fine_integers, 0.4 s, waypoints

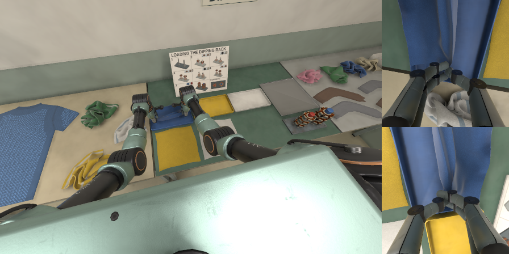R 625 -90 49, 19 7 -98, 98 -1 19, 0, tips 0 2 140, 12 -8 139, -12 4 146. L 624 107 51, 20 -7 -98, -98 -2 -20, 0, tips 0 7 144, 12 -2 146, -12 0 145. Base. Camera 119 -15 769, 47 -11 -88, -23 -97 0
62474,-9038,4926,21514,21456,2838,0,0,230,13986,1151,-761,13911,-1152,445,14563,62415,10737,5125,-21610,21338,-2859,0,0,747,14433,1151,-151,14573,-1152,-5,14498,0,0,0

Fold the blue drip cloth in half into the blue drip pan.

60291,-9047,3488,21901,21956,2074,0,0,2147,12584,1152,-1461,13397,-1152,-1926,13179,60240,10848,3677,-21998,21831,-2015,0,0,-2286,12348,1152,2257,13129,-1151,2245,13092,-1,-25,0
